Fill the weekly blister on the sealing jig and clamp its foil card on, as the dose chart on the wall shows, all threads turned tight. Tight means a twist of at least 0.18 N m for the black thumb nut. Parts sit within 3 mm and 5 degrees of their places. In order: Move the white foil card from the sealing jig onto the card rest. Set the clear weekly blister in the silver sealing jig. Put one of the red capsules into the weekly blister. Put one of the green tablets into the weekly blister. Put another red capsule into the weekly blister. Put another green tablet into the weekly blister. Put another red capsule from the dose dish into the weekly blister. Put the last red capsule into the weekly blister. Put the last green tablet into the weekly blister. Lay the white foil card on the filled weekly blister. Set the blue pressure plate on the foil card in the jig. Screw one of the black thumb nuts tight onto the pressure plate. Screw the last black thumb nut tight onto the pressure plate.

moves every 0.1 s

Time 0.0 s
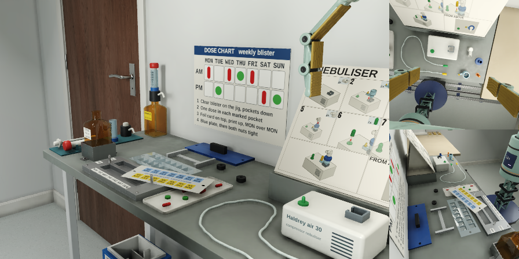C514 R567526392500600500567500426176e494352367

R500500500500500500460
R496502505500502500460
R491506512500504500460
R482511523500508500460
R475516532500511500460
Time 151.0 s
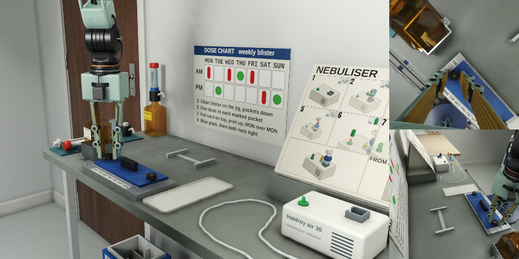C514 R433587527499600501600501493035e428398473

R500499500500458499500
R500500500500458500500
R501501500500458500500
R501500500500458500500
R499500500500458500500
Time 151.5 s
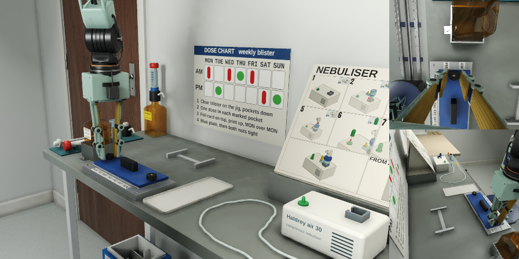C514 R433587527499600500577500564035e428398473

R500500500501458500500
R500500500501458500500
R500500500500458499500
R500500500500458499500
R500500500500458500500
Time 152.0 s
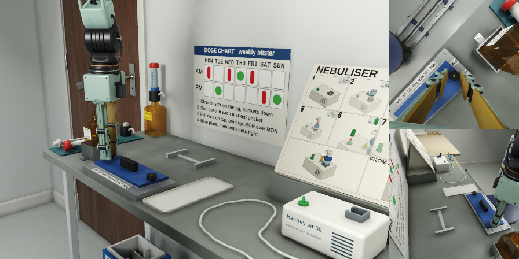C514 R433587527500600500511500599035e427398473

R500500500500458500500
R500500500501458500500
R500500500501470500500
R500499500500486500500
R500500500
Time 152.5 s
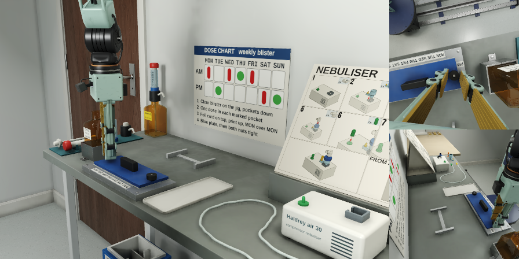C514 R433587527499600501462499592035e428398473

hold
R500500500500501500487
R500500500
hold
hold
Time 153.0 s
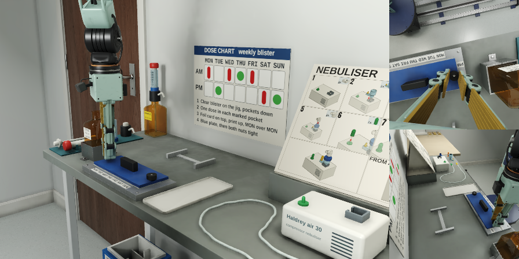C514 R433587527499600500462499593026e427398473

hold
R500500500500512500500
R500500500500529500495
R500500500500540500500
R500500500500542500500
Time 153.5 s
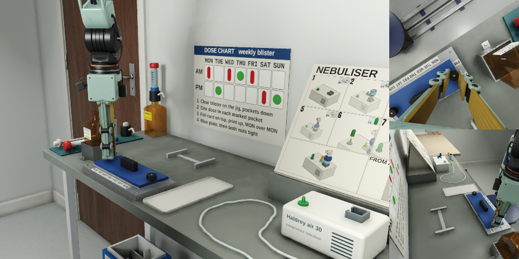C514 R433587527499600501503500600026e427398473

R500500500500542500500
R500500500500542500500
R500500500500542500500
R500500500500542501500
R500500500500542501500
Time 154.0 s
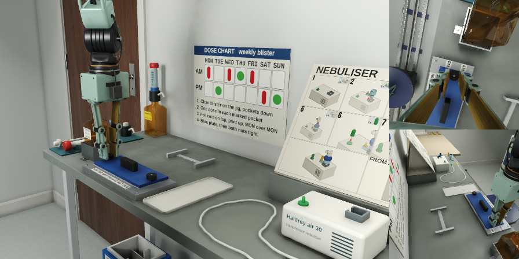C514 R433587527499600501571500570026e427398473

R500500500500542501500
R500500500499542500500
R500500500499542500500
R500500500499542501500
R500500500500542501500
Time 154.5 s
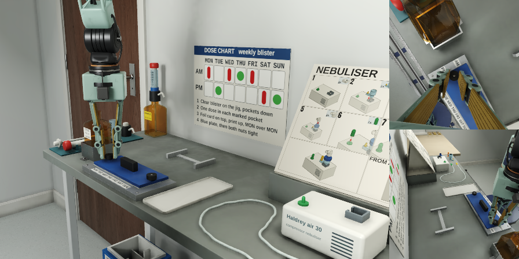C514 R433587527500600500600500501026e427398473

R500500500500542501500
R500500500500542500500
R500500500500542501500
R500500500500542501500
R500500500500542501500
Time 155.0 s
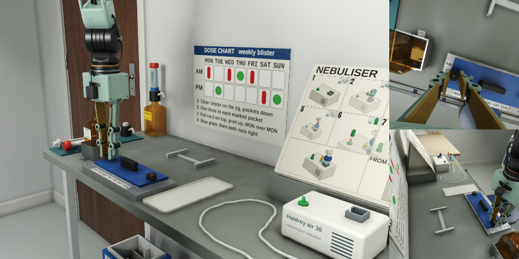C514 R433587527500600500573501432026e427398473

R500500500500542500500
R500500500500542500500
R499500500500542500500
R499500500500542501500
R499500500500542501500
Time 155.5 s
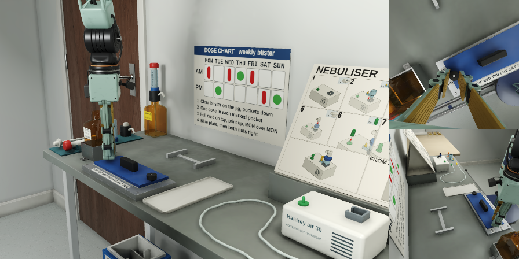C514 R433587527500600501506501400026e427398473

R500500500500542501500
R500500500500542500500
R500500500500542500500
R499500500500542501500
R499500500500542501500
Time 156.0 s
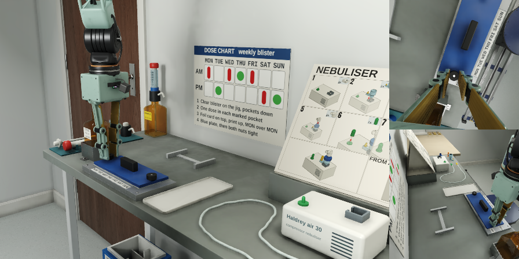C514 R433587527500600501435500424026e427398473

R499500500500542501500
R500500501499540501510
R500500501500527501509
R500500501500511500500
R500500499
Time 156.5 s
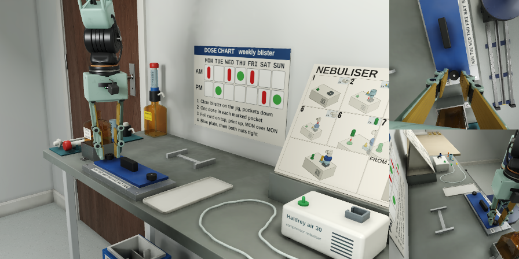C514 R433587527500600501408500461036e427398473

hold
hold
hold
hold
hold
hold
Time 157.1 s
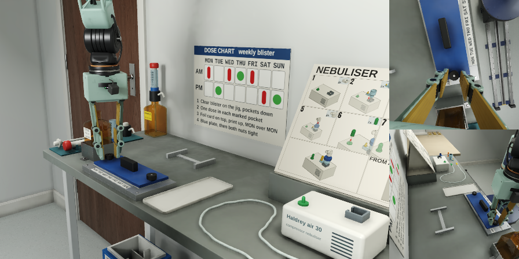C514 R433587527500600501408500461035e427398473

R500500500500483500500
R500500500500466500500
R500500500500459500500
R500500500500459500500
R500500500500458500500
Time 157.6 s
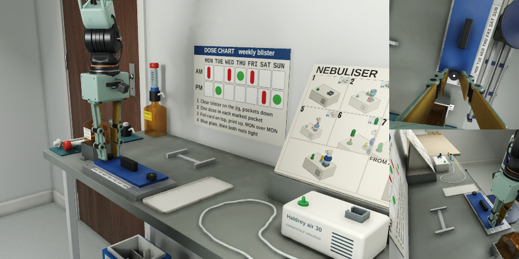C514 R433587527500600500440500420035e427398473

R500500500500458500500
R500500500500458500500
R500500500501458500500
R500500500501458500500
R500500500500459500500
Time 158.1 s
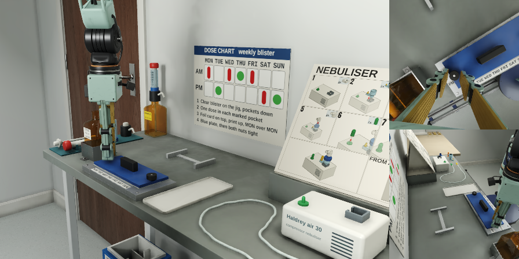C514 R433587527499600501512501401035e428398473

R500500500500459499500
R500500500500458499500
R500500500500458500500
R500500500500459500500
R500501500500459500500
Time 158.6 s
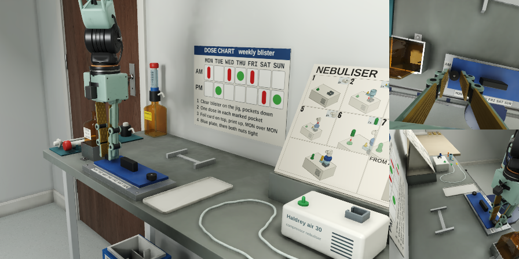C514 R433587527499600500577501436035e428398473

R499500500501458500500
R500500500500458500500
R500500500500459499500
R500500500500459499500
R500500500500458500500
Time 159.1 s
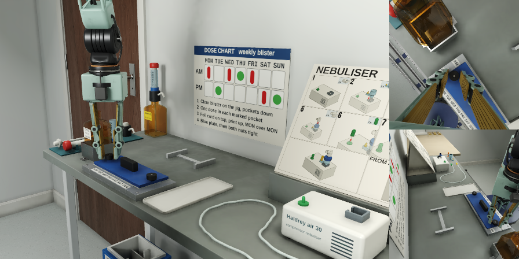C514 R433587527500600500600500506035e427398473

R500500500500458500500
R500500500501459500500
R500500500501459500500
R501500500500458500500
R500500500500458500500
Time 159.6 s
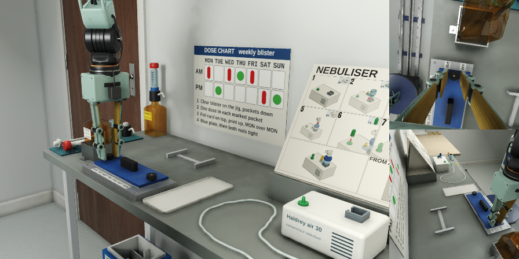C514 R433587527499600501569500573035e428398473

R500500500500458499500
R500499500500459499500
R500500500500459500500
R500501500500459500500
R500500500501458500500
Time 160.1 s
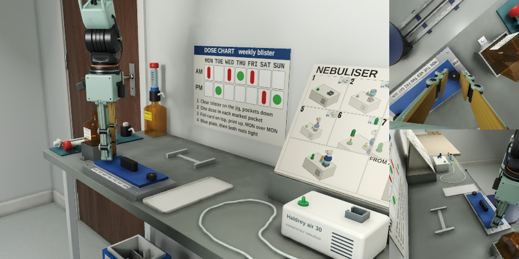C514 R433587527499600500500500600035e427398473

R499500500501458500500
R500500500500458500500
R500500500500458500500
R500500500500458500500
R500500500500459500500
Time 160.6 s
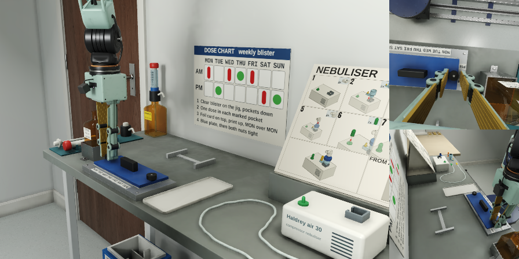C514 R433587527499600500431499573035e427398473

R500500500500459499500
R500500500501469499500
R500499500501485500500
hold
hold
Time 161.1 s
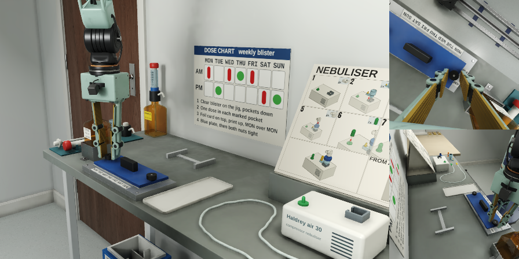C514 R433587527500600501407499537035e427398473

R500500500500501500485
hold
hold
hold
hold
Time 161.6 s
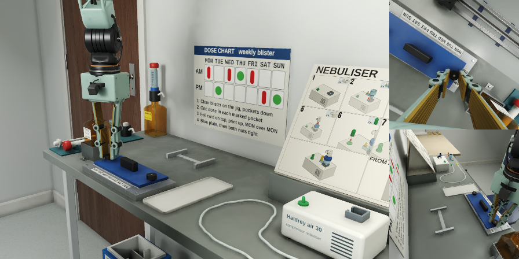C514 R433587527500600501407499538026e427398473

R500500500500510500492
R500500500499527500500
R500500500499539500500
R499500500500543500500
R499500500501543500500
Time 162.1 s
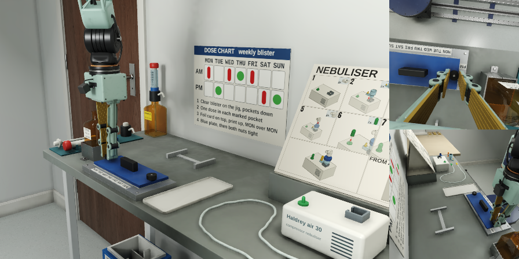C514 R433587527500600500441500581025e427398473

R499500500500542501500
R500500500500542501500
R500500500500542501500
R500500500500543500500
R500500500500542500500
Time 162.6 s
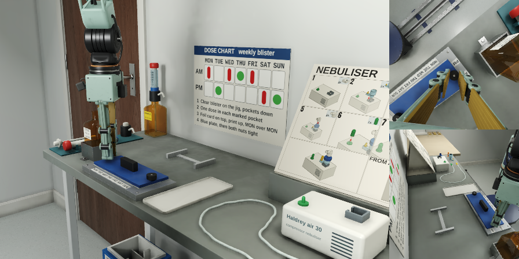C514 R433587527500600501514499599025e427398473

R499500500500542500500
R499500500500542500500
R499500500500543501500
R500500500500543501500
R500500500500543501500
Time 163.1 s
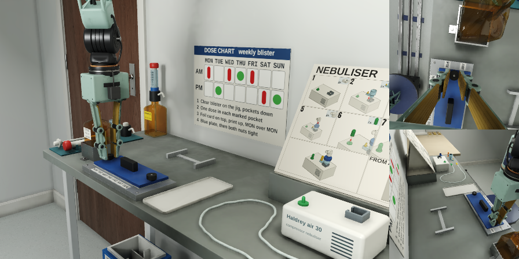C514 R433587527500600501579500561025e427398473

R500500500500542501500
R499500501500542501500
R500500501500542501500
R500500501500543501500
R500500500500543501500
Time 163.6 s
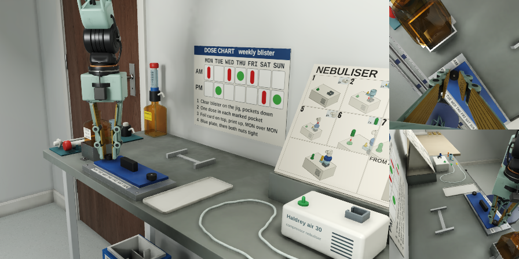C514 R433587527500600500599500489025e427398473

R500500500500543501500
R500500500500542501500
R500500500500542501500
R500500500500543501500
R500500500500543501500
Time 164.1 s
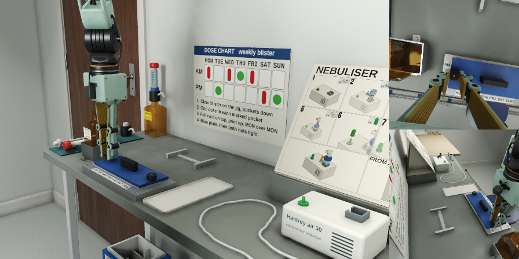C514 R433587527500600500563500423025e427398473

R500500500501542501500
R500500500501542500500
R500500500500543500500
R500500500500543501500
R500500500500542501500
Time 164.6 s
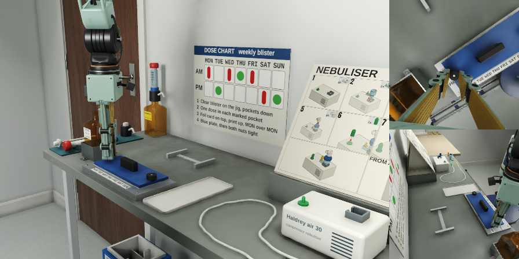C514 R433587527499600501493501400026e427398473

R500500500500490499500
hold
hold
hold
hold
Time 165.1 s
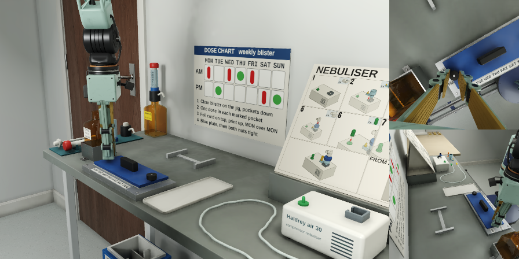C514 R433587527500600501508500400025e427398473

R500500500500514501500
R500500500500530500500
R500500500500539500500
R500500500500541500500
R500500500500541500500
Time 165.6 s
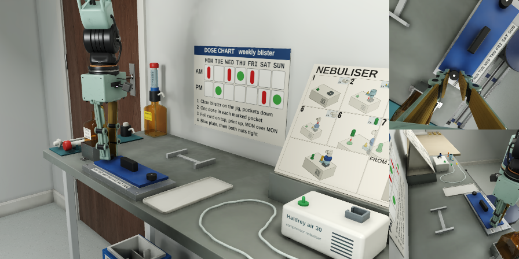C514 R433587527500600500456500410028e427398473

R501500500500538500500
R500500500501525500500
hold
hold
hold
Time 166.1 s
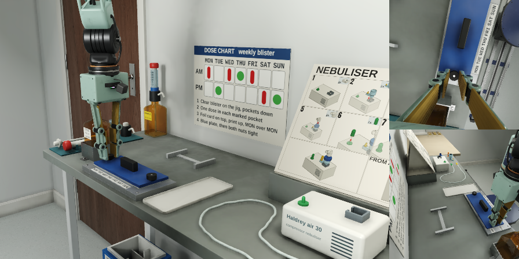C514 R433587527500600501432501427026e427398473

R500500500499509500500
R500500500499519500500
R500500500500524500500
R500500500501523500500
R500500500501516500500
